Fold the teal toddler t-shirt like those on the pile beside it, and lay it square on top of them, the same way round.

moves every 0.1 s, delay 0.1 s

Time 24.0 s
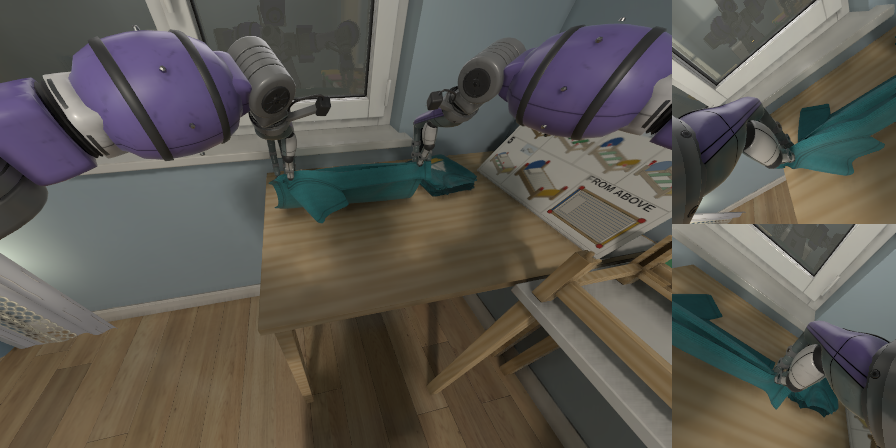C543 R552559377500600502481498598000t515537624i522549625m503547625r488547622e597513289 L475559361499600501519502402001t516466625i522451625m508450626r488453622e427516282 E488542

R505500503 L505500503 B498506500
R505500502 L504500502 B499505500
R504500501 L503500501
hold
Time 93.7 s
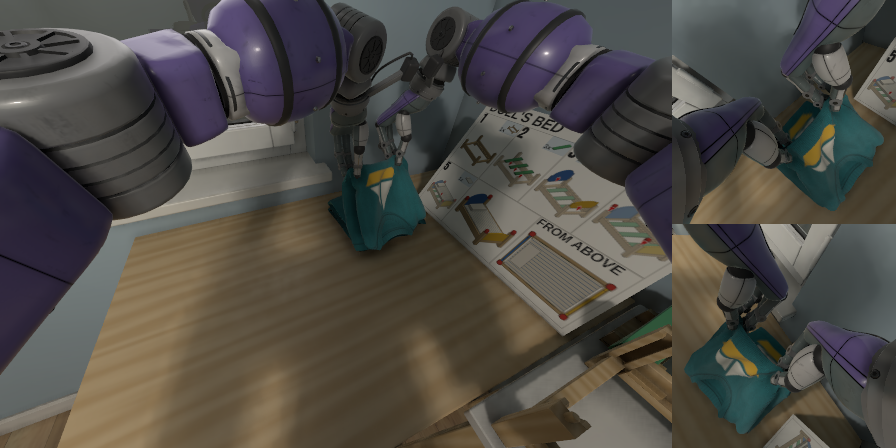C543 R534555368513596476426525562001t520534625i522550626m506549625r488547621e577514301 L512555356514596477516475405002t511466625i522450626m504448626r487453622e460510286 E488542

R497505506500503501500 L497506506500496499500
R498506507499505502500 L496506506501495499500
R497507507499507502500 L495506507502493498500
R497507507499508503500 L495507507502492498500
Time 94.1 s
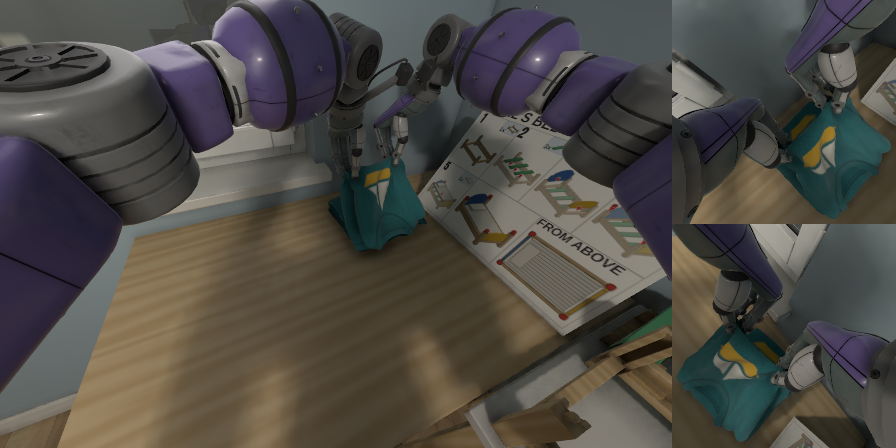C543 R532557371509596474429524567001t520534625i522550626m506549625r488547621e575515302 L510557358517596479523476406002t511466625i522450626m504448626r487453622e460511286 E488542

R497508508499508503500 L495508507502491498500
R497509509499509503500 L496509507502490497500
R497509508499510503500 L495509507503490497500
R496509508500510503500 L495509507503490497500
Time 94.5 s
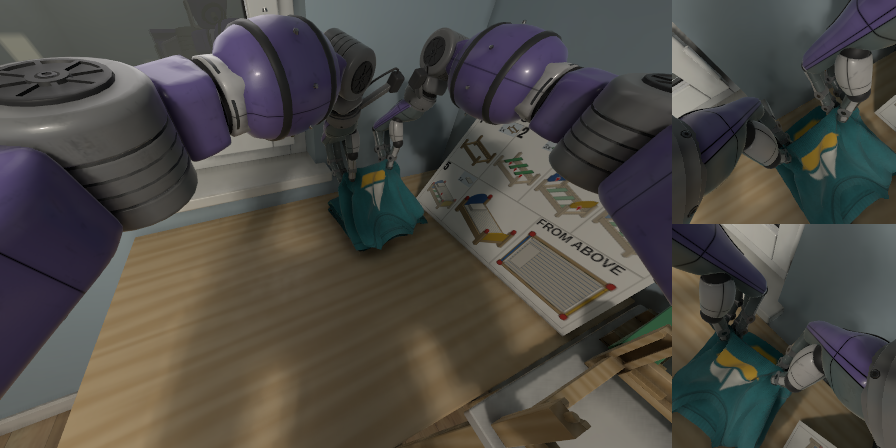C543 R531561374501596472438522575001t520533625i522551626m506549625r488547621e573517302 L509561361523596485534477409002t511465625i522450626m504448627r487453622e458513286 E488542

R497510507500509504500 L495509506503491498500
R497510507500508504500 L496510506503492498500
R497510507500508504500 L496511506503492498500
R497510507501507504500 L495511506503493498500
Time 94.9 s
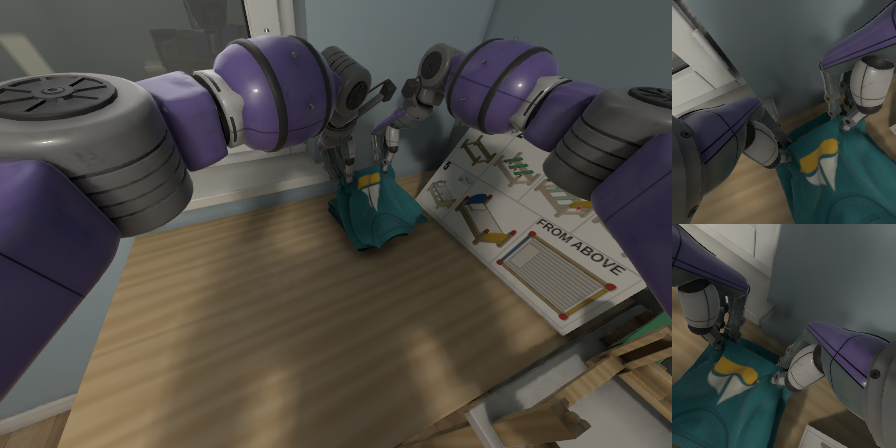C543 R529565377492596472446519582001t519533625i522551626m506549625r488547621e573520303 L507565364528596492545480413001t510465625i522450626m504448627r487453622e457516287 E488542

R497511506501505503500e500503500 L495510506503495499500e495511501
R498510505501503502500 L497510505503496500500e498512501
R497510505502502502500 L498511504503498500500e497512501
R497510505502501502500 L498510504503499501500e500509502
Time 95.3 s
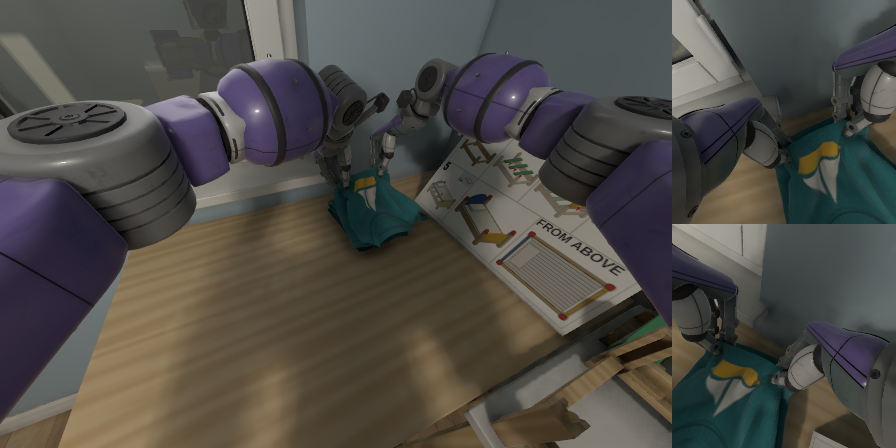C543 R528569379487596474450516585001t519534625i522551626m506549625r488547621e573522303 L506570367529596498550483415001t510465625i522450626m504447627r487453622e456520287 E488542

R498510504502500501500 L497509504
R498508503502500501500 L498508504502500501500
R498507502 L498508503
R499506502501500501500 L499506502501500501500
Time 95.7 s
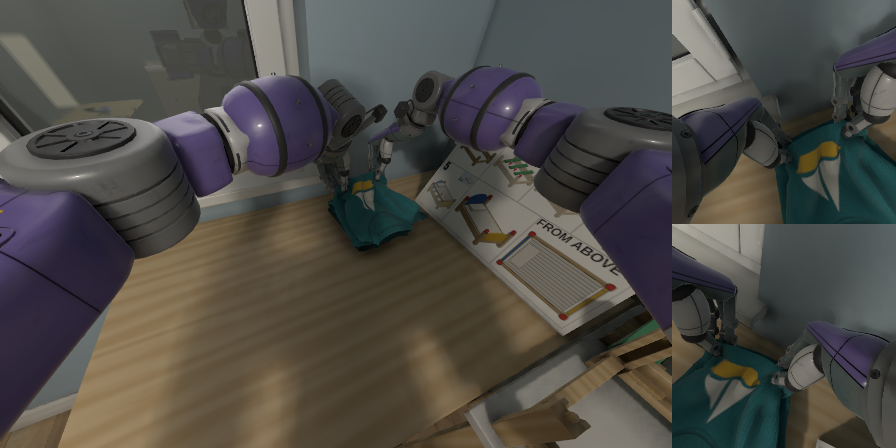C543 R527573381486596477450513586001t519534625i522551626m506549625r488547621e573524303 L505573368528596501550486414001t510465625i522450626m504447627r487453622e456523288 E488542

R499504502
L500501501
hold
hold
hold
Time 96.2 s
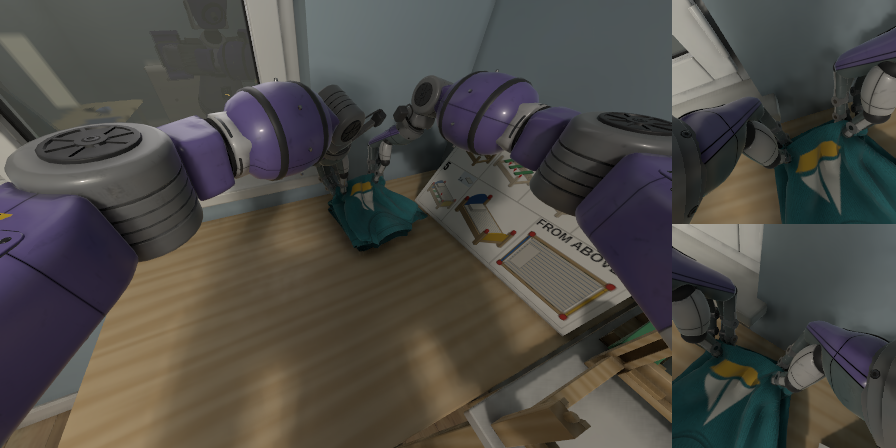C543 R526574381485596477450513586001t519534625i522551626m506549625r488547621e573525303 L504574369527596501550487414001t510465625i522450626m504447627r487453622e456523288 E488542

hold
R500501501 L500501500
R499503501 L500502501
R498505502 L499504502500500499500
R499506503500501499500 L499505503
R499506503 L498506503
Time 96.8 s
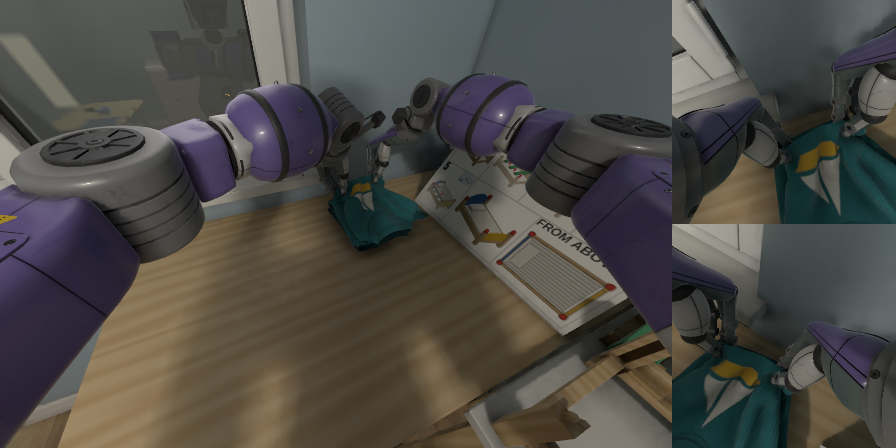C543 R526575382486596477450513586001t519534625i522551626m506549625r488547621e571526304 L504575370528596501550487414001t510465625i522450626m504447627r487453622e456524288 E488542

R499506502 L499506502
R499505502499500500500 L499505502
R499505502 L499505502
R499505502 L499505503
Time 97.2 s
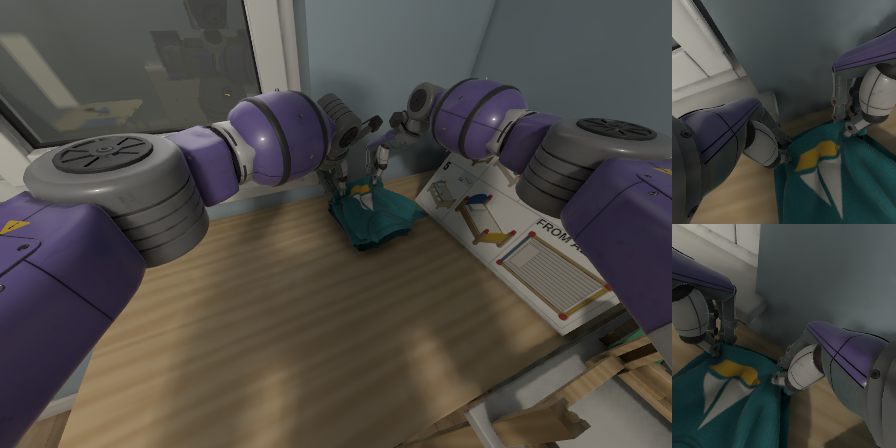C543 R526578383486596476450514586001t519534625i522551626m506549625r488547621e568527304 L504578370528596501550486414001t510465625i522450626m504447627r487453622e457525288 E488542

R499506502 L499506503
R499506502 L499506502
R498506502 L498506501
R499505502 L498506501
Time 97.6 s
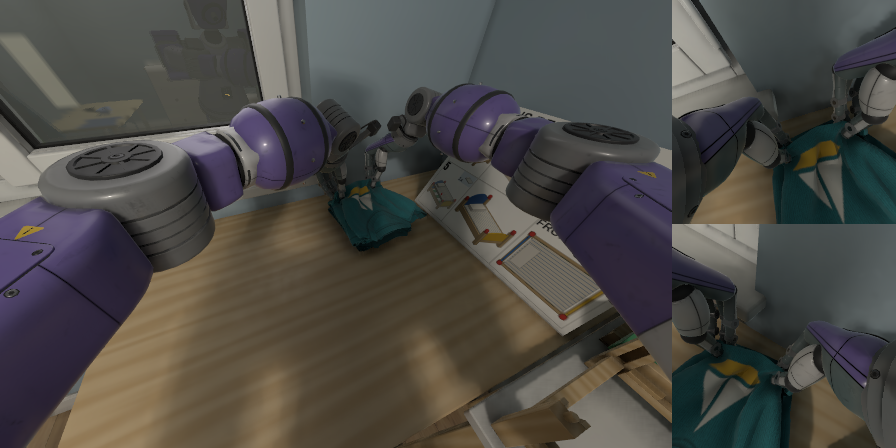C543 R525580384486596476450514586001t519534625i522551626m506549625r488547621e567528305 L503580371528596501550486414001t510465625i522450626m504447627r487453622e458527288 E488542

R499505502 L499506502
R499505502 L500505502
R500500500 L500500500
L501499499
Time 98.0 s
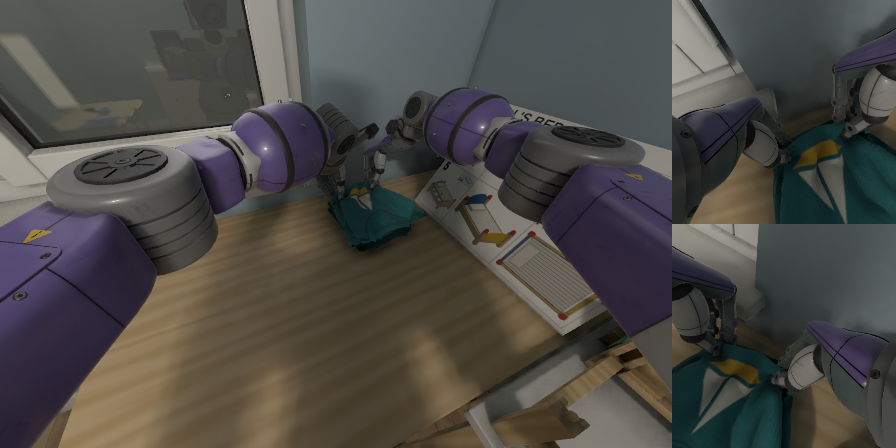C543 R525581384486596476450514586001t519534625i522551626m506549625r488547621e565529305 L503581372528596501550486414002t510465625i522450626m504447627r487452622e458528288 E488542

hold
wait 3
R500499500t501539482 Lt509461481
R500498501t499529488i498485493m498496497r499504501 L501500500499500500500t507471488i498514493m501508495r500496500
R500498501t497510496i499502498m499508499r500511501 Lt505491497i499496500m500496498r500489501
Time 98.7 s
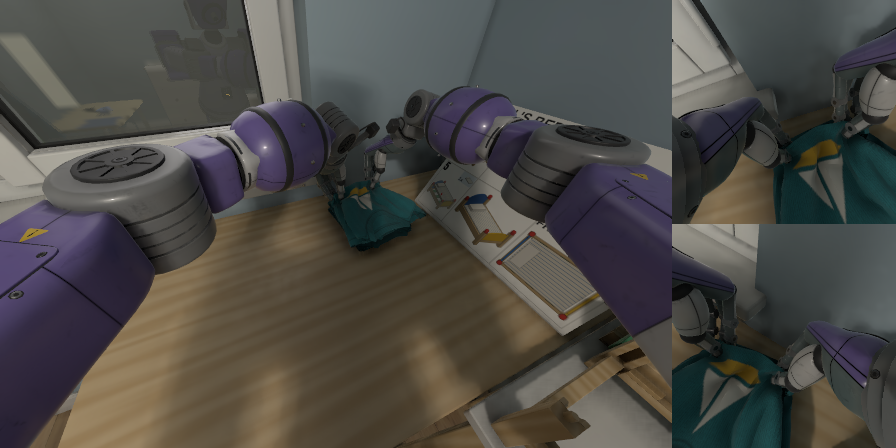C543 R525580384486596476450514586001t519534625i522551626m506549625r488547621e566528305 L503581372528596501550486414002t510465625i522450626m504447627r487452622e458527288 E488542

Rt496496499i500513500m498512500r500516501 L500499501t504505500i498491499m500488500r500485501
R500498501t497493499i502516500m499514500r501511500 L499498501t504508500i496487499m500488499r501489499
Rt497491500i501512499m499512501r500508499 Lt503510500i498486499m500490499r501491499
R499498500i501505499m500506500r500505499 L500498501i499491500m500496499
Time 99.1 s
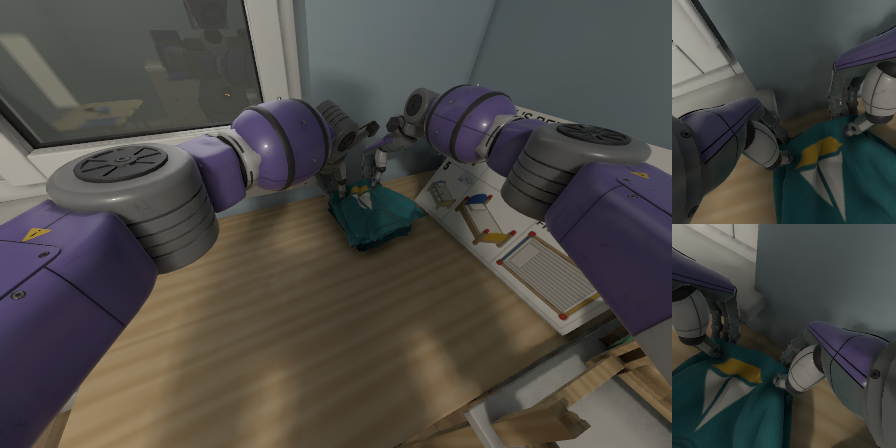C543 R525579384486596476450514586019t515530624i521565626m504563625r488562622e565528305 L503580371528596500550485415017t515470624i521439625m504436626r488438622e459527288 E488542

R500498500t500498501i500499500 L499497502t500502500i500497501r500497500
R500497501m500499500 L498495502t500499500m501496500
R500497501t500501500 L498494502i501502500
R499495501501500501500t500501500 L498494502501501501500m501495501
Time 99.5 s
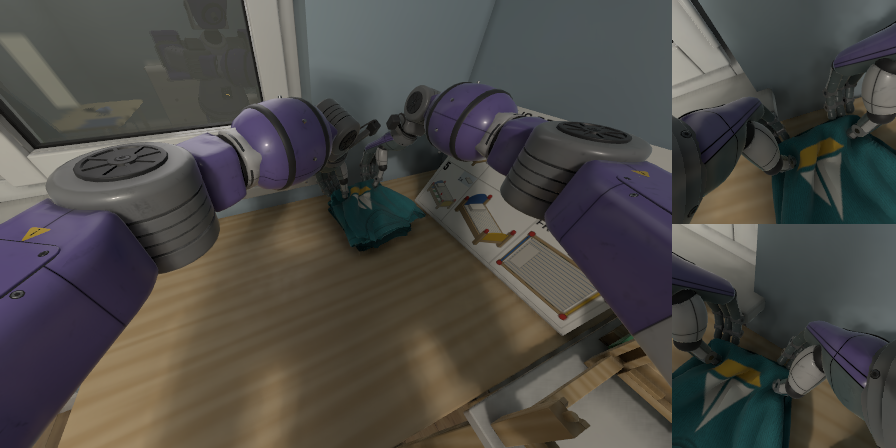C543 R525578384486596476450514586025t515527625i521566626m504567625r488567621e565528305 L503579371528596500550485415023t515473624i521433626m504437624r488434621e459527288 E488542

R499493501502500501500 L498492503502501501500m500494501
R500491501502500501500 L497490503503500502500m500493502
R500490500502500501500 L497488502503500502500
R501488500502500502500 L497486502m500492501
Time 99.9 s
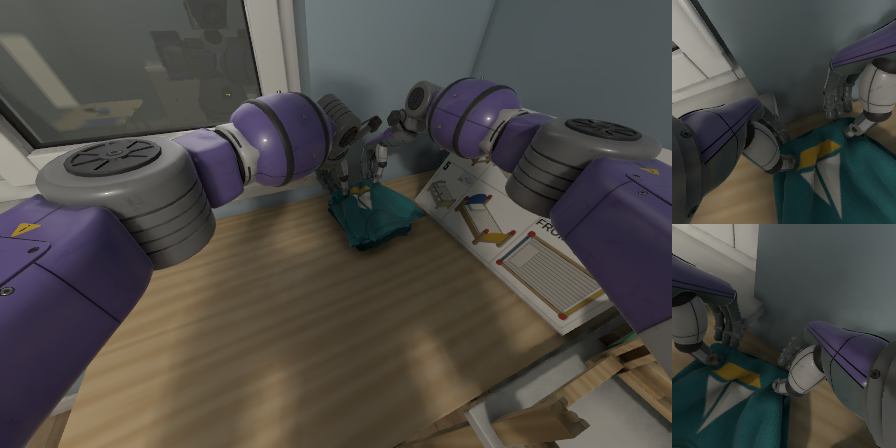C543 R525575385485596479450511586023t515528625i521566626m504566625r488567621e568526305 L503576372526596503550489414022t515472624i521435625m504435625r488434621e457525288 E488542

R500487499502500502500 L500486499502501501500m500498500
R502485497502500501500 L502484497m500502500
R503483494502500501500 L503482495502500501500m500504500
R505482492503500502500 L505481491503500502500
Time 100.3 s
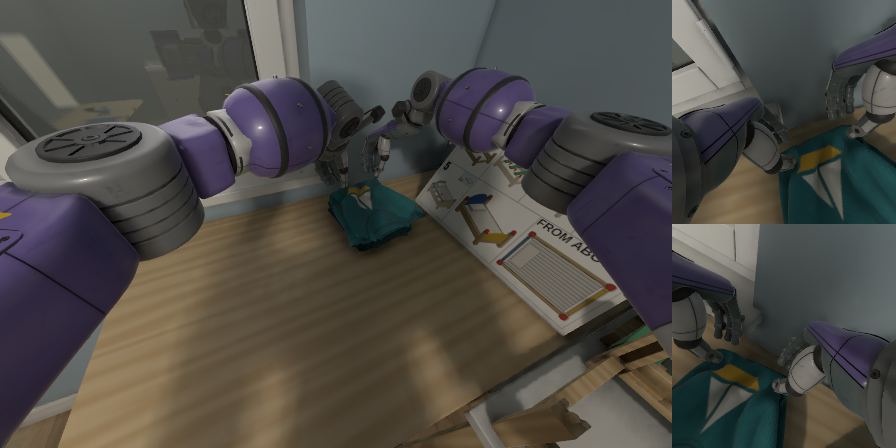C543 R525569384483597482450508586023t515528625i521566626m504566625r488567621e573524303 L503570371525597505550492414024t515472624i521435625m504431626r488434621e456521287 E488542

R507482489504500502500 L507482488504500503500
R510482484504500503500 L509483484504500503500m500501500e493485499
R512483479503500503500 L512484480503500502500e493485498
R514485477502500502500e532492482 L514485477502500501500e494486499
